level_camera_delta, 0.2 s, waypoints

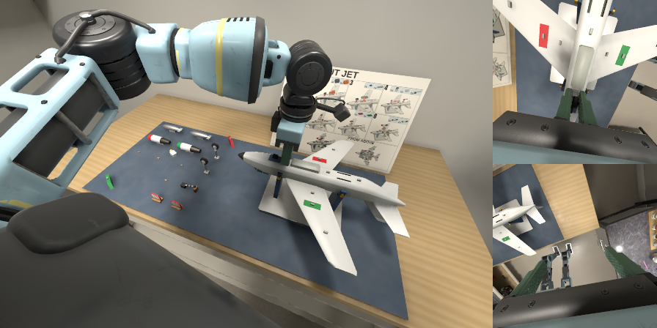R 410 125 36, 0 100 0, 88 0 -48, 110. L 99 324 331, 0 100 0, -37 0 -93, 13. Base. Head 29 46. Camera 489, 0 72 69, 100 0 0

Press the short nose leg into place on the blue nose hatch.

R500500500 L500497500500500500487 B500500500 E500499
